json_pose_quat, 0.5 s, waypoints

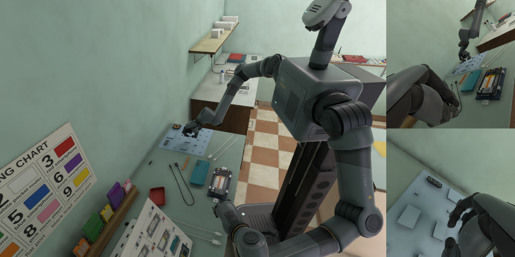R 511 -320 866, 1 -1 -100, 85 -52 1, 7, tips 17 30 107, 25 63 109, 6 44 75, -13 40 67. L 408 284 981, 7 -43 -90, -34 84 -43, 0, tips 16 -41 123, 24 -52 125, 6 -51 124, -13 -52 121. Base. Camera 530 687 1687, -3 -80 -60, -100 6 -3
{"right": {"position": [0.511, -0.320, 0.866], "rotation": [0.008, 0.873, 0.488, 0.000], "gripper": 0.007, "thumb": [0.017, 0.030, 0.107], "index": [0.025, 0.063, 0.109], "middle": [0.006, 0.044, 0.075], "ring": [-0.013, 0.040, 0.067]}, "left": {"position": [0.408, 0.284, 0.981], "rotation": [0.002, 0.176, -0.959, 0.224], "gripper": 0.000, "thumb": [0.016, -0.041, 0.123], "index": [0.024, -0.052, 0.125], "middle": [0.006, -0.051, 0.124], "ring": [-0.013, -0.052, 0.121]}, "base": [0.000, 0.000, 0.000]}

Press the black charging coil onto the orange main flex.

{"right": {"position": [0.598, -0.477, 0.863], "rotation": [0.001, 0.873, 0.488, 0.000], "thumb": [0.017, 0.030, 0.108]}, "left": {"thumb": [0.016, -0.043, 0.122], "index": [0.024, -0.050, 0.124], "middle": [0.006, -0.050, 0.124]}}
